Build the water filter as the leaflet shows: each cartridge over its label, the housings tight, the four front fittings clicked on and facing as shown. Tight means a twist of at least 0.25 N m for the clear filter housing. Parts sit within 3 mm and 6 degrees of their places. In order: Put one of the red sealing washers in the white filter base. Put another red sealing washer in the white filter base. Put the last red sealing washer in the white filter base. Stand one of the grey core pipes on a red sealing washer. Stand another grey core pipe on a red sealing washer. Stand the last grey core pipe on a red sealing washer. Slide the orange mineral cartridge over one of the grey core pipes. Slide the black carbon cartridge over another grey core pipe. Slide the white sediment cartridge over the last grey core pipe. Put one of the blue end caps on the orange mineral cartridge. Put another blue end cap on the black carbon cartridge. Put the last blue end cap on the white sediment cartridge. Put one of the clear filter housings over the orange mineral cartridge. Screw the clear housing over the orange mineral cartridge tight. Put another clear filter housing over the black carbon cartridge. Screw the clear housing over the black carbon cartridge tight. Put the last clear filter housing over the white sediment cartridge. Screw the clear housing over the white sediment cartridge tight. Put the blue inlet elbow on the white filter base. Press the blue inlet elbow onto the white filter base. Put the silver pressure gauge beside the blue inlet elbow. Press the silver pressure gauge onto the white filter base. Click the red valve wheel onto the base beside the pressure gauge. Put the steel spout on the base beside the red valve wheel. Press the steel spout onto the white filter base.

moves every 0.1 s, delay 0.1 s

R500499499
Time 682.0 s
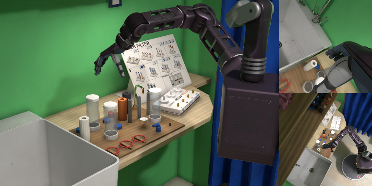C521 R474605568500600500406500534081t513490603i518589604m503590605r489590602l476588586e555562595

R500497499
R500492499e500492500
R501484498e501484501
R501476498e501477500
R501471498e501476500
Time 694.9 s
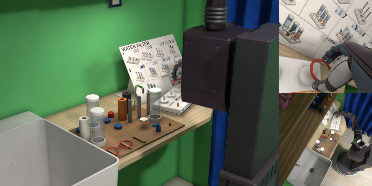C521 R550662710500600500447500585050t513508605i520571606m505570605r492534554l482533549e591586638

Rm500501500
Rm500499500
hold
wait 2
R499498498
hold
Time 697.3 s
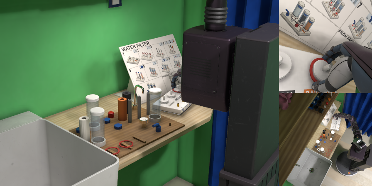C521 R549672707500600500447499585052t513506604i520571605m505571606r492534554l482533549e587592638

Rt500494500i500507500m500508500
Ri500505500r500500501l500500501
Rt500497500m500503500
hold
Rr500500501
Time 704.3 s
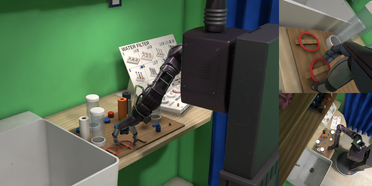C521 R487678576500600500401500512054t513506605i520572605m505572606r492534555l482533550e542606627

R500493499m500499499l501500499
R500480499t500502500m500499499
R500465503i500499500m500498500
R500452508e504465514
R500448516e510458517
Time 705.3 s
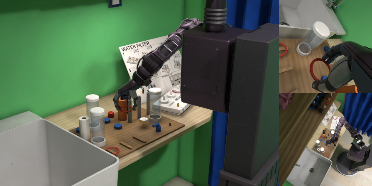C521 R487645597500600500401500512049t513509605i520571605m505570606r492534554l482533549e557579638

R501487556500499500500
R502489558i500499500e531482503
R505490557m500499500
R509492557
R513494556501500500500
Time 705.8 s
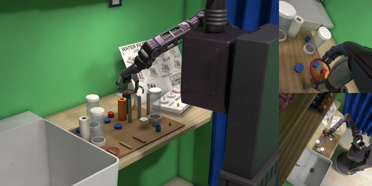C521 R489640626500600499401500511048t513509605i520570605m505570606r492534554l482533549e573571640

R518496555
R522499553t500501500
R527501551
R531503548
R535505546501499500500i500499500
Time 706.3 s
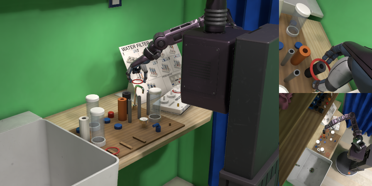C521 R499639650499600500401499512048t513509604i520570605m505569606r492534554l482533549e583572640

R539507543t499500500i500501500m500501499
R541509541t500501500i500499500m500499499
R542510538m500499500
R543511538
R544511537
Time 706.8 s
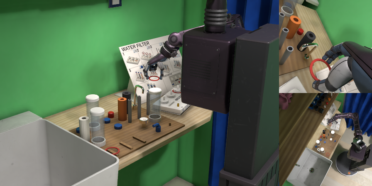C521 R519644672499600500401499511048t513509605i520570605m505569605r492534554l482533549e595577638

R543512537500499500500
R539519533
R530532525t500502500e486515504
R519538516
R508536507m500499500
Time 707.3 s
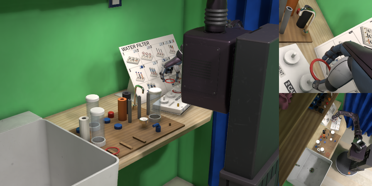C521 R538654688499600499401499510047t513510605i520569605m505569605r492534554l482533549e596583637

R502525500
R499511498
Ri500499500
R499499499
hold
hold
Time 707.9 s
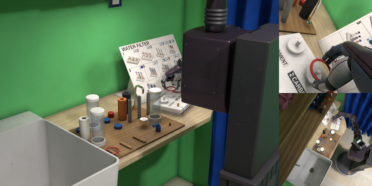C521 R539663689499600500401499510046t513510605i520569605m505569605r492534554l482533549e591589638

R500506498e498509500
R501513498m500499500e496514499
R501517499e494515497
R500514499e494514498
R499513499
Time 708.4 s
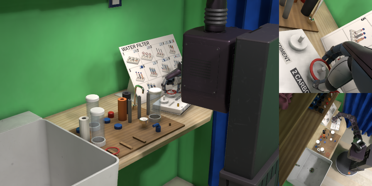C521 R539668689499600500401499510046t513510605i520569605m505569606r492534554l482533549e590593637

R500512498
R500507498
hold
hold
hold
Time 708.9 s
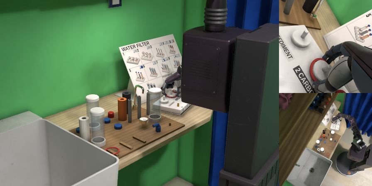C521 R539672689499600500401499510050t513508605i520570605m505570606r492534554l482533549e588597637

hold
hold
R501499499
hold
hold
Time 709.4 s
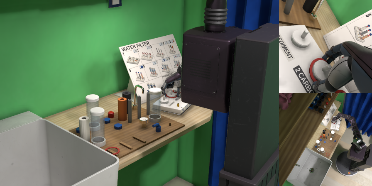C521 R539672689499600500401499510050t513508605i520570605m505570606r492534554l482533549e588597637

hold
hold
Rt499500500i500500501m500500499
Rt500495500i500504500m500504499r500500501l500500501
Rt500492500i500507500m500507500
Rt500492500i500507500m500507500
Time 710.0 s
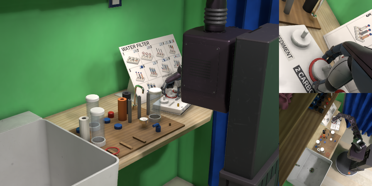C521 R539672689499600500401499510054t513507605i520573606m505573605r492534554l482533549e588597637

Rt500495500i500504500r500500501
R499498498m500502500
hold
hold
hold
R500497499e501504500
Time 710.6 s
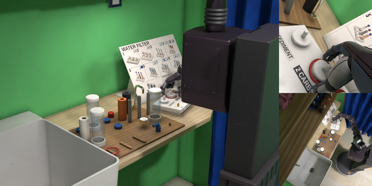C521 R539672689499600500401499510066t512500605i520578606m505579605r492534556l482533550e588596637

R500485499
R500471498
R497455496
R493447493
R487444487
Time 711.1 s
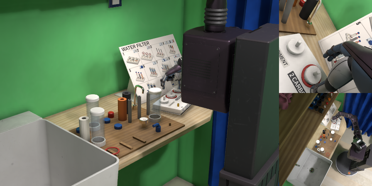C521 R538657688499600500401499510066t512500605i520578606m505579605r492534556l482533550e596588637

R481448482
R473455474
R465463469
R460475464
R457484461e491493504
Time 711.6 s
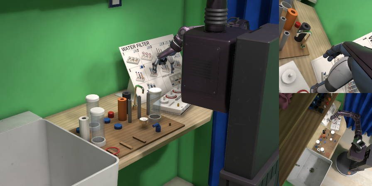C521 R526637677499600500401499510066t512500605i520578606m505579605r492534556l482533550e601582636

R456493459
R455496458
R457499457
R458500456
R461500454500501500500
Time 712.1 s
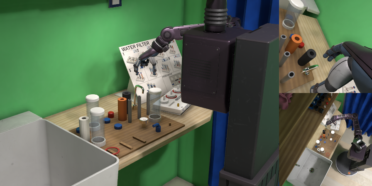C521 R503634655500600500400499510066t512500605i520578606m505579605r492534556l482533550e590580639

R464500452
R467499449e471499503
R470500447e470498503
R474500445
R478500445
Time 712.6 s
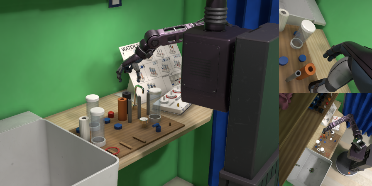C521 R488635633500600501401500511066t512500605i520578606m505579605r492534556l482533550e578580640

R480498443
R484500442
R487500439
R490500439499501499500e461505492
R493500440e458500489
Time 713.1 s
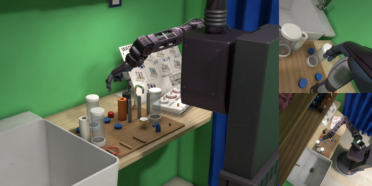C521 R480634604500600500401500511066t512500605i520578606m505579605r492534556l482533550e561583639

R494499439e456501486
R494500439e452497482
R494501440e448487476
R495507442e447481471
R495516447e449483466
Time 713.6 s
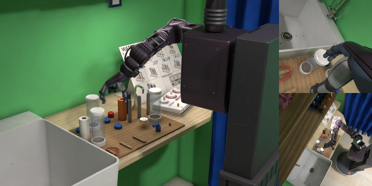C521 R477635575500600500401500512066t512500605i520578606m505579605r492534556l482533550e538581631

R497534463500500500500e461495471
R498548482
R500555495e492534490
R501555498e497538492
R501546499
